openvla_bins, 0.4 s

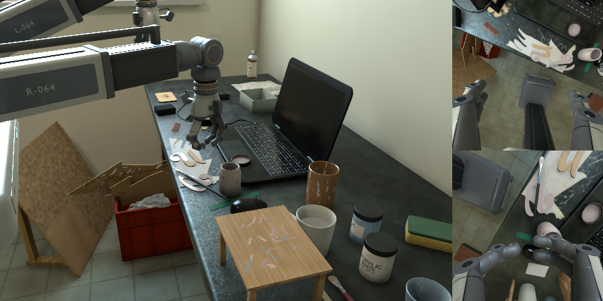R -50 -9 980, -1 90 43, 61 -34 72, 17, tips 0 -19 129, 12 15 131, -12 15 131. L -221 -268 1108, -1 90 45, 58 37 -73, 126, tips 0 75 145, 12 -74 147, -12 -74 147. Camera 579, 1 -90 -44

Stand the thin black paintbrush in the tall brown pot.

119 145 165 128 138 134 27 128 131 128 128 128 128 128 128 128 128 128 128 128 128 128 255 128 128 128 128 128 128 128 128 128
